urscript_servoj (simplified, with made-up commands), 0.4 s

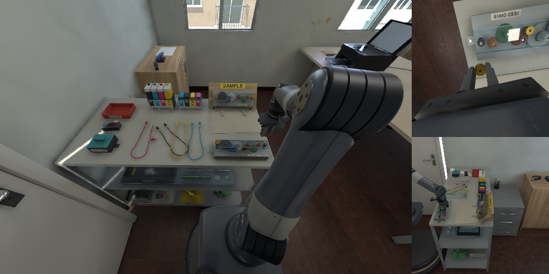R joints 19 27 86 0 66 -28, 472 -145 81, 0 0 -100, -15 99 0, 25. Torso joints 422. Base. Head 0 50. Camera 18 153 594, 64 0 -77, 0 -100 0
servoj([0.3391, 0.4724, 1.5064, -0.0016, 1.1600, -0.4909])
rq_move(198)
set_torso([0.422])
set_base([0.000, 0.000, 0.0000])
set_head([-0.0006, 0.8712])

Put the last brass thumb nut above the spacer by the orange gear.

servoj([0.3523, 0.3714, 1.5970, -0.0044, 1.1761, -0.7796])
rq_move(254)
set_base([0.000, 0.000, -0.0002])
